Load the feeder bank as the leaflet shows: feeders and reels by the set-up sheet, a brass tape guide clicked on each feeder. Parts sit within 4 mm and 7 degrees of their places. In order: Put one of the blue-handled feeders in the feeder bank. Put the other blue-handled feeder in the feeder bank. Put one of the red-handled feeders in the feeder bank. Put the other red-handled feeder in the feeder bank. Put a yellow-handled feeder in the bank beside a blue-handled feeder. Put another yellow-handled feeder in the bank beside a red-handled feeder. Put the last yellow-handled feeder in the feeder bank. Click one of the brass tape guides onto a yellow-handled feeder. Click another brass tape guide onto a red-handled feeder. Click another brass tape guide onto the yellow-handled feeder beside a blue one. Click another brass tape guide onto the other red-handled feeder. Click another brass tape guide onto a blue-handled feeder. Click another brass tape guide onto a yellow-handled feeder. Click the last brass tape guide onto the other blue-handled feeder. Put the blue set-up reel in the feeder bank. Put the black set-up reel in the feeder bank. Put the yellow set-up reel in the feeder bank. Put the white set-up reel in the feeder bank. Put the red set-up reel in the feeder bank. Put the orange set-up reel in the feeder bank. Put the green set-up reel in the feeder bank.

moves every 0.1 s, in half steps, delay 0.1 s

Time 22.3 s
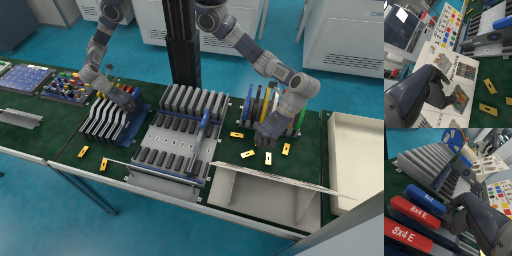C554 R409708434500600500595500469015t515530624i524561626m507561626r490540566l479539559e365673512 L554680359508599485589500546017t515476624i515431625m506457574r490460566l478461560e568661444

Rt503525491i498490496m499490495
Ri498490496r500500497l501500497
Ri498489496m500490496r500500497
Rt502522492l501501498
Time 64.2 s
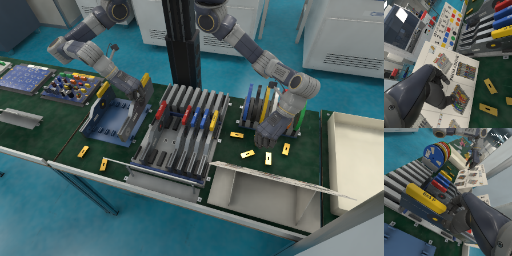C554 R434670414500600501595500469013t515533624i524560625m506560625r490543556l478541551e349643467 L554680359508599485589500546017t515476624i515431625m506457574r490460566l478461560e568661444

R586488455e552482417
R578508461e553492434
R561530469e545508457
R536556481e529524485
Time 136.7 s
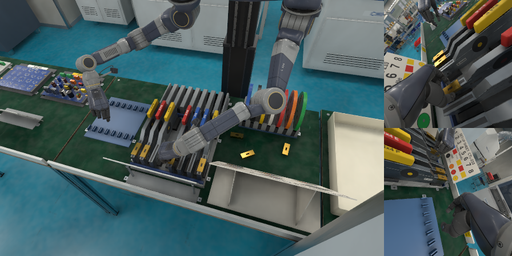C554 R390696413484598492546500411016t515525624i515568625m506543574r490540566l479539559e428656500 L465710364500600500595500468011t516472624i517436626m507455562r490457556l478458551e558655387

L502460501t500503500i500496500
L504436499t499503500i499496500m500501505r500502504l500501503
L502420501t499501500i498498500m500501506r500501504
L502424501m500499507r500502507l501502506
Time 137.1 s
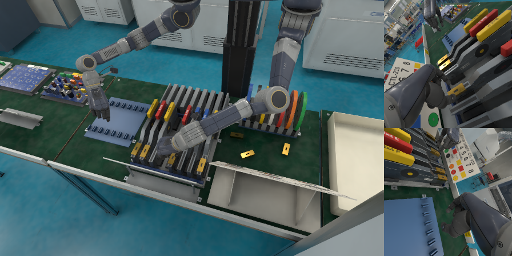C554 R390696413484598492546500411016t515525624i515568625m506543574r490540566l479539559e428656500 L465699364500600500595500468016t516475624i517432626m507456565r490458558l478459552e560651384

L504440501m499500506l500501503
L504466501m499501505r500500503
Lr500500502l500500502
Lm500500502r500500502
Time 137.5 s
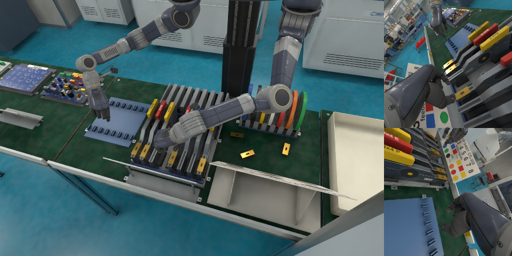C554 R390696413484598492546500411016t515525624i515568625m506543574r490540566l479539559e428656500 L466689364500600500595500468016t515475624i515432626m506457573r490459563l478460556e560647382

hold
L503496503r500500501l500500502
R502488501e499488496 L503488503r500500501e499486498
R502472501e499472496 L502472501e499470498
R502456501e497460497 L502456501e498458499
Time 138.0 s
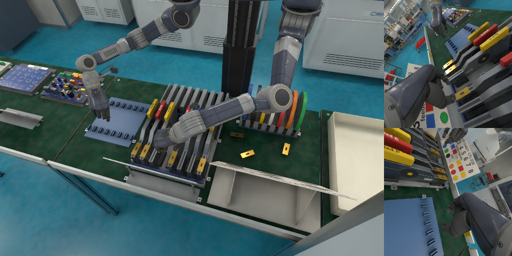C554 R390695413484598492546500411016t515525624i515568625m506543574r490540566l479539559e428655500 L465688364500600500595500468016t515475624i515432626m506457574r490459566l478461559e560646382

R503448503e497456497 L502448501e498456499
R502450501e497458497 L502452501e496456499
R502458501e499460496 L502460501e496460501
R502460501e499460496 L503462503e498460501
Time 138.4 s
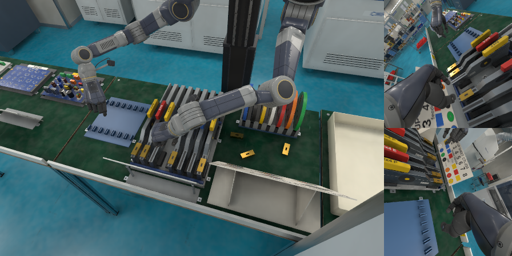C554 R390685413484598492546500411016t515525624i515568625m506543574r490540566l479539559e428647500 L465678364500600500595500468016t515475624i515432626m506457574r490459566l478461559e560637381

R502466501e499462498 L503466503e499462502
R502478501e501470498 L502478501e497470503
hold
hold
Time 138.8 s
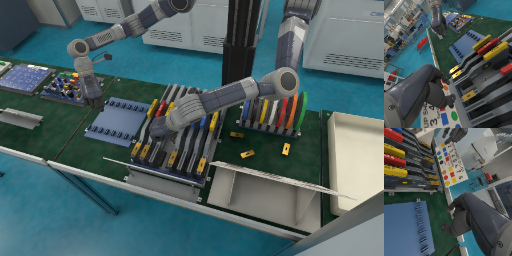C554 R390678413484598492545500411016t515525624i515568625m506543574r490540566l479539559e428639500 L465671364500600500595500468016t515475624i515432626m506457574r490459566l478461559e560629381

hold
hold
L507498502
L520502511500508500500t500501500i500499499
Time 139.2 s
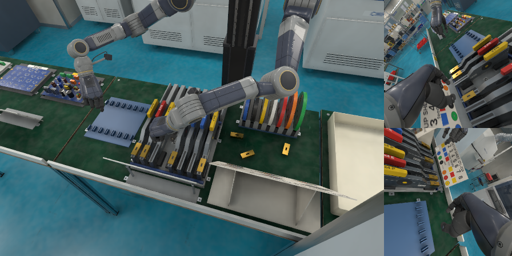C554 R390678413484598492545500411016t515525624i515568625m506543574r490540566l479539559e428639500 L465671364500600500595500468016t515475624i515432626m506457574r490459566l478461559e560629382

L537510520500516500500
L557518529500528500500
R504498501 L574526538500538500500
L587528544500542500500
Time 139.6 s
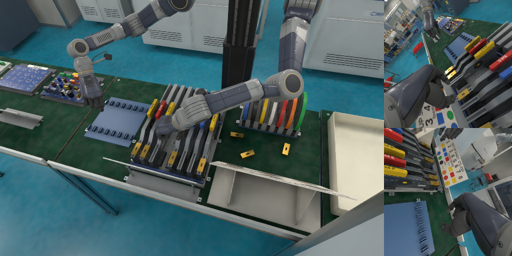C554 R390678413484598492546500411016t515525624i515568625m506543574r490540566l479539559e428639500 L472674368500600500590500457017t515476624i516431625m506456574r490459566l478461559e566633381

L592530547500544500500
L594532548502546499500e555530510
L595532550502548499500e554526511
L594532548500548500500
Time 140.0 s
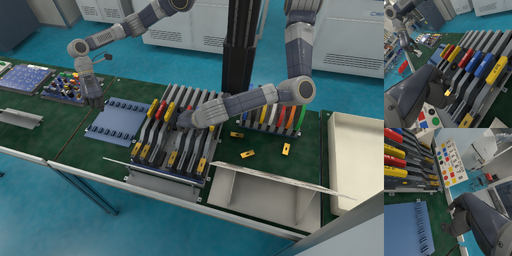C554 R390678413484598492546500411016t515525624i515568625m506543574r490540566l479539559e428639500 L491680377500600500571500430017t515476624i516431625m506456574r490459566l478461559e578641383

L592532549500548500500
L592534547501548498500
L591536545501552498500
L582540542501556498500
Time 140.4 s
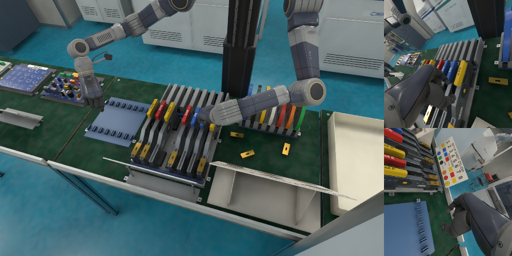C554 R390678413484598492546500411016t515525624i515568625m506543574r490540566l479539559e428639500 L511688387499600500542500409017t515476624i516431625m506456574r490459566l478461559e590648388

L572544536499556498500e524506509
L569556535500546500500e527510515
L569570535500538500500
L562580533501536498500
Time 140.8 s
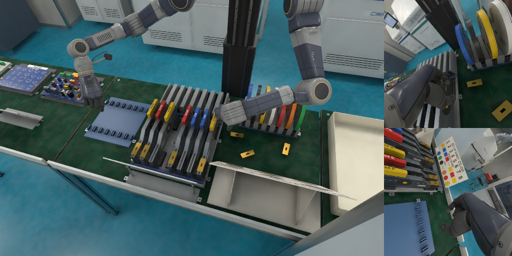C554 R390678413484598492546500411016t515525624i515568625m506543574r490540566l479539559e428638500 L527698395499600500505500400017t515476624i516431625m506456574r490459566l478461559e597651392

L552582526499536498500
L537574518500528500500
L522556510500520500500
L510530505
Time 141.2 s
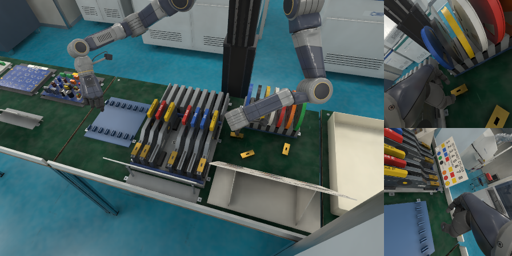C554 R390678413484598492546500411016t515525624i515568625m506543574r490540566l479539559e428639500 L538715401499600500480500402017t515476624i516431625m506456574r490459566l478461559e600655397

hold
L502500501500500500500
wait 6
L500500500
hold
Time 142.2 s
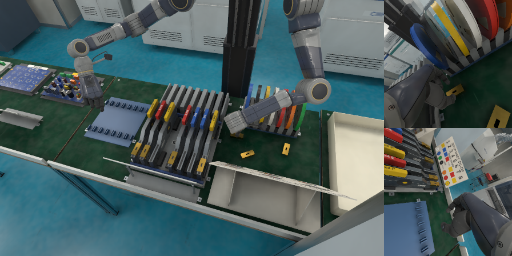C554 R390678413484598492546500411016t515525624i515568625m506543574r490540566l479539559e428639500 L539719401500600500475500403017t515476624i516431625m506456574r490459566l478461559e600656398

hold
L502500501
hold
L502502501
L502514501
L501526502
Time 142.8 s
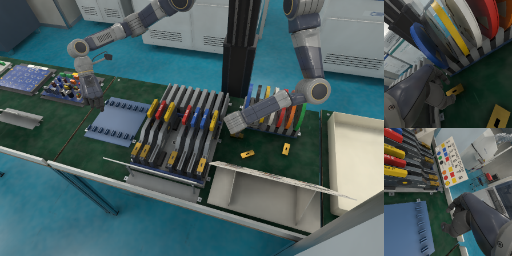C554 R390678413484598492546500411016t515525624i515568625m506543574r490540566l479539559e428639500 L539719401500600500475500403017t515476624i516431625m506456574r490459566l478461559e599656397

L501532502
L502530501
L502518501498500501500
hold
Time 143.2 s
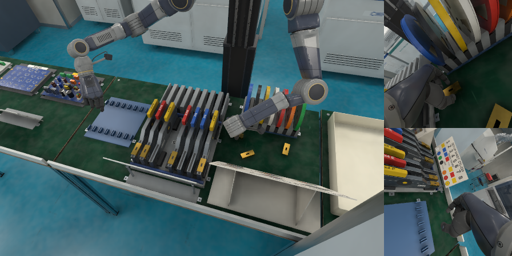C554 R390678413484598492546500411016t515525624i515568625m506543574r490540566l479539559e428639500 L539726401500600500475500403017t515476624i516431625m506456574r490459566l478461559e598657398

hold
L502500501t500496500i500502500
L502502501t500490500i500510501
Lt500495500
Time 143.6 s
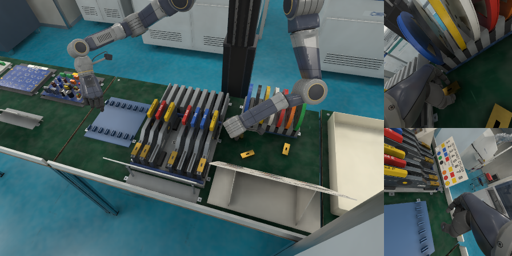C554 R390678413484598492546500411016t515525624i515568625m506543574r490540566l479539559e428639500 L539727401500600500475500403014t515474624i516432625m506456574r490459566l478461559e598657399

Lt500496500i500505500
L502500499t500497499i500504498
Lt501491497i501507497m500500498r500500498l501500498
Lt501487496i502511496m500500497r500500497
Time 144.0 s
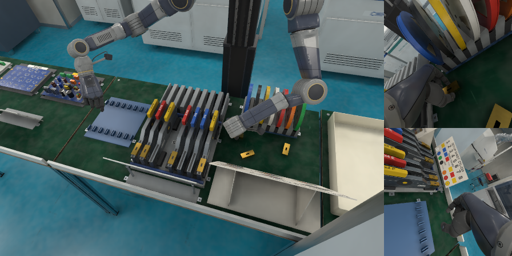C554 R390678413484598492546500411016t515525624i515568625m506543574r490540566l479539559e428639500 L539727401500600500475500403009t515471625i515436626m506456574r490459566l478461559e598657399

L502496501t501488497m500500497l501500497
L502482501i501511497m500500497r500500497e503492491
L500464500500498500500i501511497m500500497r500500497l501500498
L490442495500488500500m500500497r500500497l500500498
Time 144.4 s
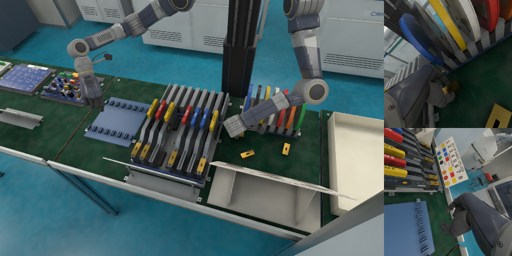C554 R390678413484598492546500411016t515525624i515568625m506543574r490540566l479539559e428639500 L539724401500600500476500403008t515470624i515437625m506456570r490460562l479460556e598656398

L478426490500476500500
L468416483500468500500m500500497r500500497l500500498
L462414478500464500500
L454418474500460500500m500500497r500499497l500499498e487482477
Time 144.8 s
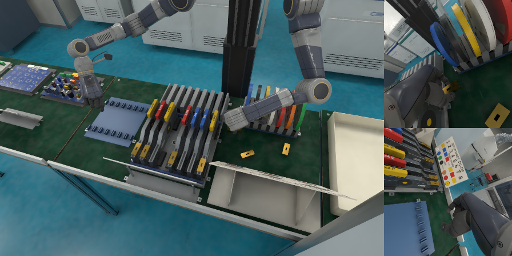C554 R390678413484598492546500411016t515525624i515568625m506543574r490540566l479539559e428639500 L533708398500600499494499400008t515470624i515437625m506456567r491460559l479460554e599654396

L447422470501456502500e482478474
L438430462501454502500t500489497m500499497l500499498
L433442458500452500500r499499499l500499499
L428456455500450500500
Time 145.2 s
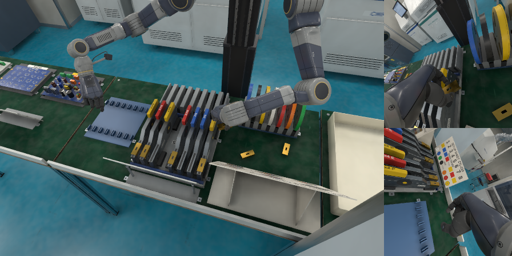C554 R390678413484598492546500411016t515525624i515568625m506543574r490540566l479539559e428638500 L520692390500600500528500404009t515470624i515437625m506455563r491459557l478459552e595650391

L424470450500448500500
L421486447501448502500r500498499
L418498446499448502500
L420512445498450501500e457482488
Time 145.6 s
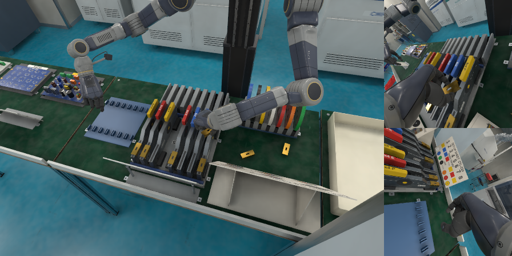C554 R390678413484598492546500411016t515525624i515568625m506543574r490540566l479539559e428638500 L502687380500600501562500421009t515470624i515437625m506455563r490457556l478459551e586646387

L421522447498452501500
L423530446496456501500
L427538447496460501500
L440544456498462501500
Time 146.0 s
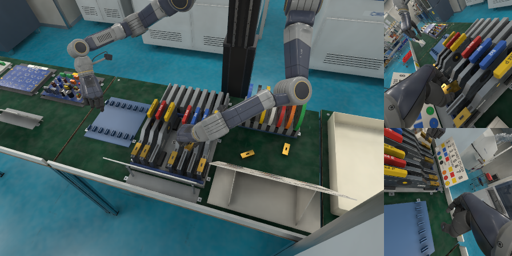C554 R390678413484598492546500411016t515525624i515568625m506543574r490540566l479539559e428639500 L484692368501600501585500447009t515470624i515436625m506455563r490457556l478459551e575643385

L456550467498466501500
L477552480496476501500
L493550492496484501500
L503532497
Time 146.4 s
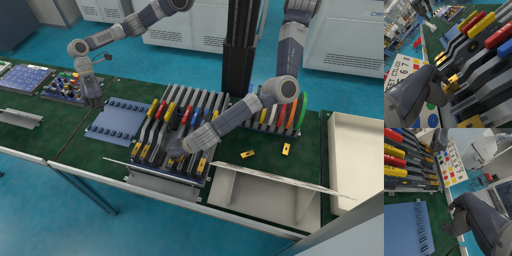C554 R390678413484598492546500411016t515525624i515568625m506543574r490540566l479539559e428639500 L475702362501600501594499467009t515470624i515436625m506455563r490457556l478459551e566642387

L504512501
hold
hold
hold
hold
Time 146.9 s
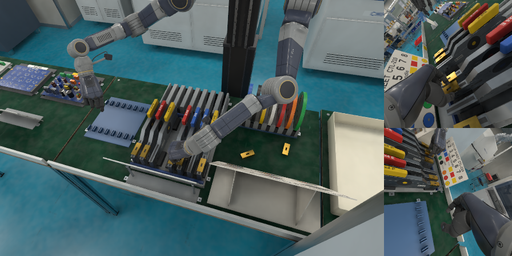C554 R390678413484598492546500411016t515525624i515568625m506543574r490540566l479539559e428639500 L476705361501600500595499469009t515470624i515436625m506455563r490457556l478459551e565643388

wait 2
L503500503501498502500
L503504503502498501500
L505510503
L503514503
L502516501
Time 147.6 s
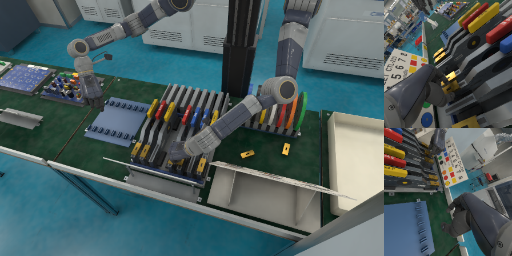C554 R390678413484598492546500411016t515525624i515568625m506543574r490540566l479539559e428639500 L476707361500600501595500470009t515470624i515436625m506455563r490457556l478459551e565644389

L502516501
L502510501
hold
hold
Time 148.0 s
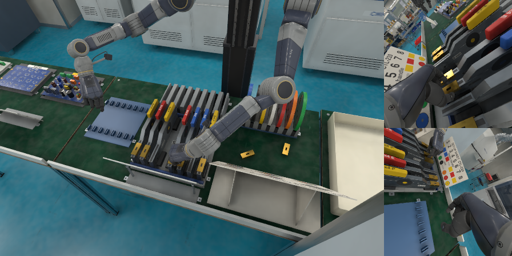C554 R390678413484598492546500411016t515525624i515568625m506543574r490540566l479539559e428638500 L476710361500600501595500470009t515470624i515437625m506455563r490457556l478459551e564644390

Lt502485495i503515495m500500501r500500501
L503502503t504474490i505526489r500501501
Lt505464483i507535482
L503502503t505464483i508536482
L503508503
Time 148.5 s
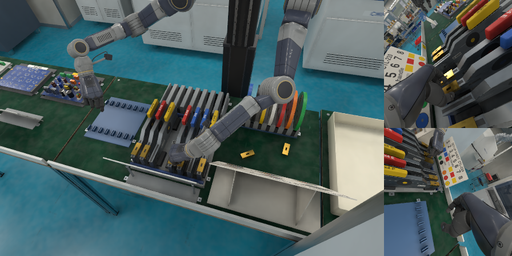C554 R390678413484598492546500411016t515525624i515568625m506543574r490540566l479539559e428639500 L476710361500600501595500470007t515468624i515437625m506455563r490457557l478459551e564644390

L503514503m500500499r500499499
L505516503i507535483
L505520503t504467485i507533484
hold
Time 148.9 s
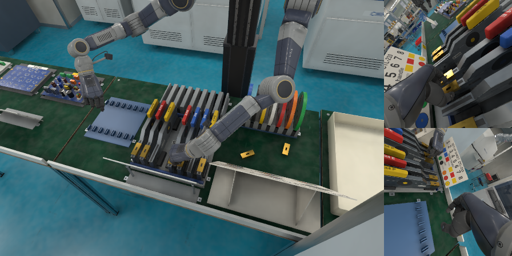C554 R391678413484598492546500411016t515525624i515568625m506543574r490540566l479539559e428638500 L476710361499600501595501470007t515468624i515437625m506455563r490457556l478459551e563644390

L503516503t504469486i506532485
L505510503i506531486
L505502503t504469487
L505494503
L505488503e506494492
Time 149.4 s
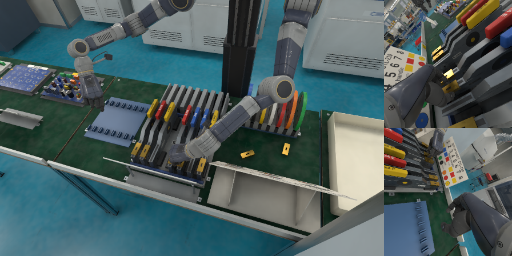C554 R390678413484598492546500411016t515525624i515568625m506543574r490540566l479539559e428639500 L476710361500600501595500470007t515468624i515437625m506455562r490457556l478459551e563644390

L503488503t503470487i506530486
hold
Lt503471488i505529487
hold
